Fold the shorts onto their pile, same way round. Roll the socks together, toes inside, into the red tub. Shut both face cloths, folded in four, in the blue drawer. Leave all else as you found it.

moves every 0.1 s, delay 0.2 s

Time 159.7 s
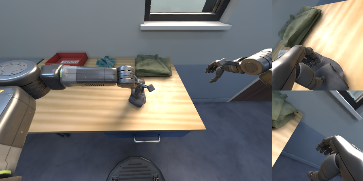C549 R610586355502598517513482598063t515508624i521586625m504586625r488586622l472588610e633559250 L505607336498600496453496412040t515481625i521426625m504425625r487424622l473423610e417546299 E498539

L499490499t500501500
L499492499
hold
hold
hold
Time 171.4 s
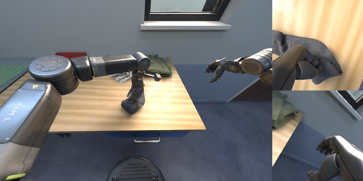C549 R610586355502598517513482598063t515508624i521586625m504586625r488586622l472588610e633559250 L495607324451565442458424450000t515458626i521448626m504451626r488453622l472451609e439545303 E498539

Lt504464483i497520491m501510495
hold
Li499521491
hold
hold
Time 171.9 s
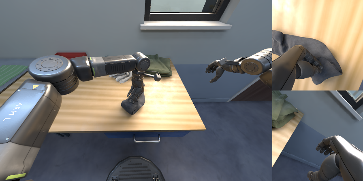C549 R610586355502598517513482598063t515508624i521586625m504586625r488586622l472588610e633559250 L495607324451565442458424450000t514452624i523449626m502454625r488453622l472451609e439545303 E498539

L497496497504500496500i497521490
L495492495509500493500
L494489493511500491500
L494489493511500490500
L494488493511500490500
L494488493512500490500
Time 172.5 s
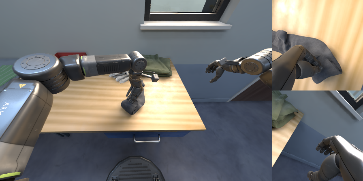C549 R610586355502598517513482598063t515508624i521586625m504586625r488586622l472588610e633559250 L494605322457574449453433443000t513452624i521449626m502453626r488453622l472451609e431543302 E498539

L494488493512500490500
L494488493511500490500t502505501i500501500m502496500r500496500l500496500e474492490
L494487492510500491500t501506500i501500500m501496500
L494486492509500492500
L494486493509500492500i500501499
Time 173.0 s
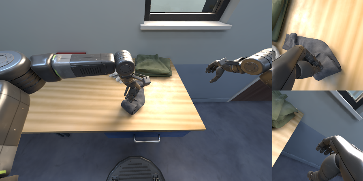C549 R610586355502598517513482598063t515508624i521586625m504586625r488586622l472588610e633559250 L492600320471589466443455431000t513452624i522448626m503453626r488452622l472451609e415539298 E498539

L494486494509500492500t500500499i499502499
L494485493509500492500t500497499i499502500m500501500
L494485493509500493500t500496498i500503499
L496490495506500495500i500503499
Lt500498499i500502499
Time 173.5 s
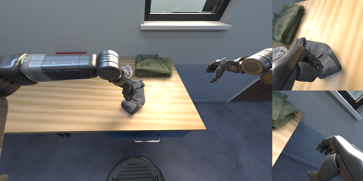C549 R610586355502598517513482598063t515508624i521586625m504586625r488586622l472588610e633559250 L490594317484597482438476426000t514457623i522448626m503450626r488449622l472447609e404537292 E498539

hold
L499499499500500500500i500499500
L499499499
hold
Lt501497499
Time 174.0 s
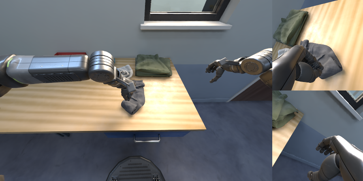C549 R610586355502598517513482598063t515508624i521586625m504586625r488586622l472588610e633559250 L489591317489599487437483425000t513458624i522451625m503451626r488449622l472447609e401537290 E498539

hold
Li501498501
L499500499501500499500t500505501i502490503m500493501r499493501l499494501
L499501499502500498500t500525503i502472504m499475503r499474503l497477503
L499502498503500498500t499544501i501457501m500458501r499463502l498464500
L500502499503500497500t500542499i499464499m501461499r500463499l501464495
L500501498503500497500r501477497l502481495
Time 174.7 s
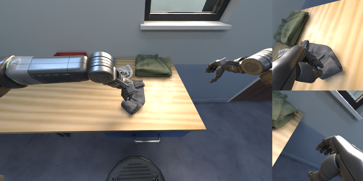C549 R610586355502598517513482598063t515508624i521586625m504586625r488586622l472588610e633559250 L489592317490599488436484424007t513464625i524441628m503443627r487441623l470440611e400537290 E498539

L500501499503500497500t501511498i498484497m501489498r501488497l503491497
L500501499503500498500i499487497r501495499l501493497
L500502499503500498500
L499502499503500497500t501499500i499497498l500494498
L499502498503500497500
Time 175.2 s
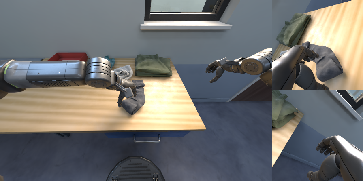C549 R610586355502598517513482598063t515508624i521586625m504586625r488586622l472588610e633559250 L490593317494600494436492424089t514505624i522401626m504403626r487402622l473405607e398539289 E498539

L499502498503501497500
L500502499503501497500
L500502499503500497500
L500502499503500498500
L500502499503500498500
